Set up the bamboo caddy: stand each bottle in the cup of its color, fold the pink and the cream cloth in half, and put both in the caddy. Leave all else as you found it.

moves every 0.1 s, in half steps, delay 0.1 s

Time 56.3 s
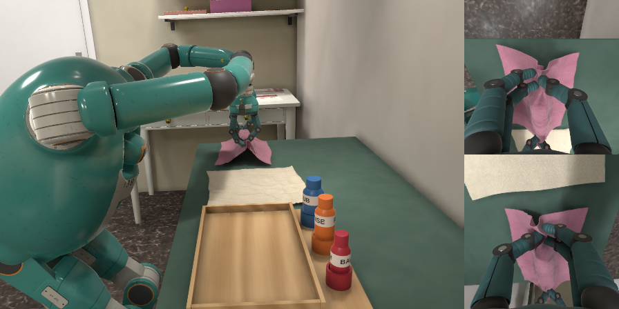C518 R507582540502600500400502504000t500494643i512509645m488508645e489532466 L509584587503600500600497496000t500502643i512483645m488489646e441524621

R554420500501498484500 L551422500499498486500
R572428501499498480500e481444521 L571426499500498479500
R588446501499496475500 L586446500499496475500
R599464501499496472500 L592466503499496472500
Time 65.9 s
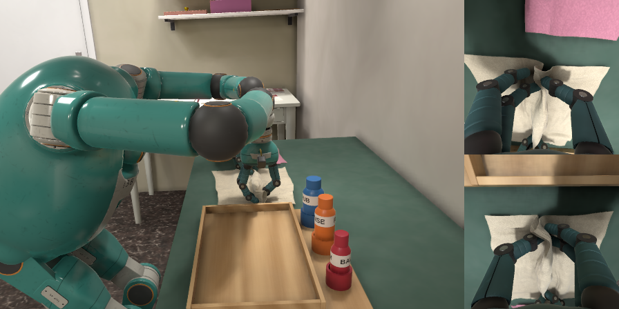C518 R512601467499600500400499496000t500499641i512512644m488516644e492539395 L510602515499600500600501504004t500506641i512476645m488494644e487550586

R500500500t500501501i500498500m500500501 L503502500t500498500i500503500m500505499
R501498501t500500501 L501500499t500499501i500500501m500504500
Ri500498500m500500501 Lt500500501i500499501
R501498501t500500501i500498500 L500498500t500499500
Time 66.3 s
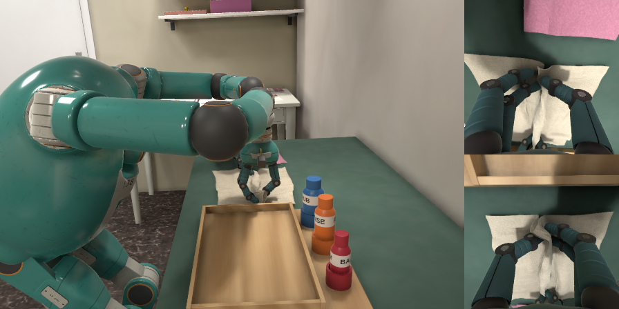C518 R512601468499600500400499496000t500498642i512513645m488517645e492539395 L510602515499600500600501504003t500506643i512479645m488494645e487550586

L501498499i500500501
R499488501 L501488499
R499474501 L500476500
R501460501i500498500 L499462499t500498500m500504499
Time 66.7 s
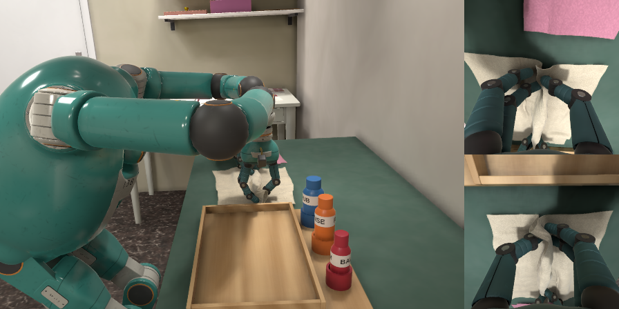C518 R512598468499600500400499496000t500498643i512512645m488517645e492538395 L510599514500600500600500504003t500507643i512479646m488494646e487549585

R501452501 L499454499
R500458500 L500458500
R499470501 L500470500m500505499
R499484501 L501482499i500501499
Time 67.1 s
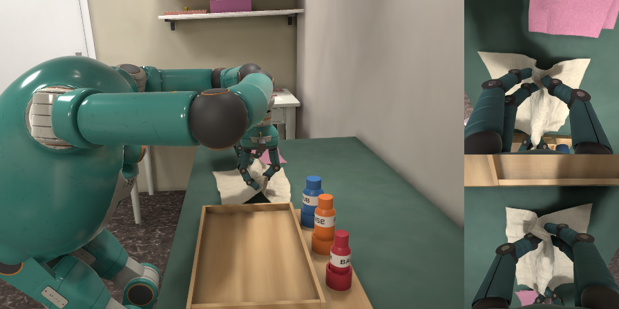C518 R512589468499600500400499496000t500498643i512512646m488517645e492534395 L510591514500600500600500504003t500507644i512479646m488494646e488544585

Lt500497499
hold
hold
R510480501500500497500 L508480500500500497500
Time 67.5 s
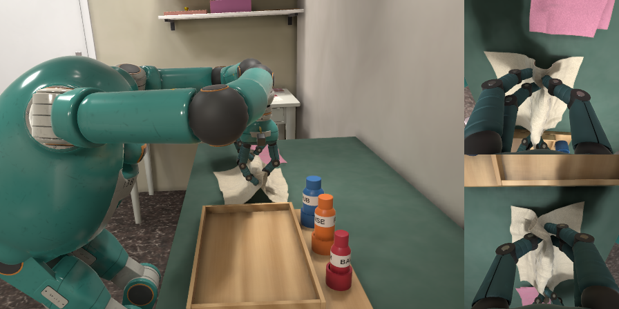C518 R512588468499600500400499496000t500498643i512512646m488517645e492533395 L510589514500600500600500504003t500507644i512480645m488495647e488544585

R524458500500500494500 L521458500501500493500
R538434500499502489500 L540434501502500489500e504440496
R554422500501502484500 L555422502501502484500e505432488
R572428501500502479500 L575428501500502479500e506452484
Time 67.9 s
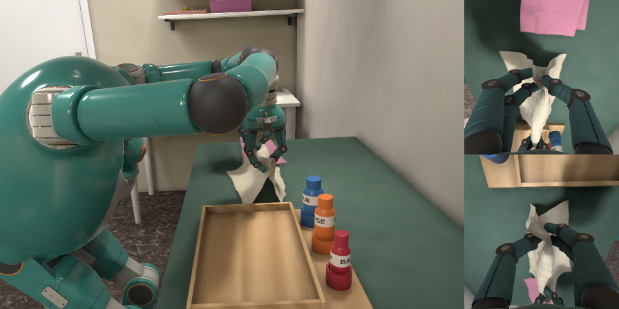C518 R520575468507600500400507497000t500498643i512512646m488517645e492527397 L518576514508600500600492503003t500507644i512480645m488495647e489534583

R588448501500504473500 L591450501500504476500e506472484
R595468503500504473500 L601468502500504473500e508486483
R591482501501502472500 L599480501500502470500e508494483
R557512500500502470500 L564512501500502470500
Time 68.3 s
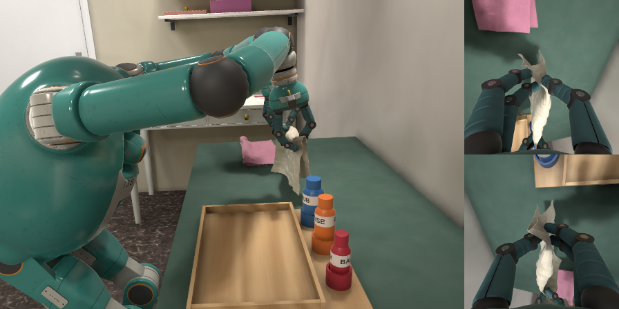C518 R542567468529596500404529499000t500498643i512512646m488517645e493523401 L542568514529596500596471501003t500507644i512480645m488495647e491530579

R517538499499502472500 L521538500501502472500
R477556501500500479500 L477558501500502479500
R452562502501500484500 L452562499501500484500
R438562500501500490500 L441564500499500489500
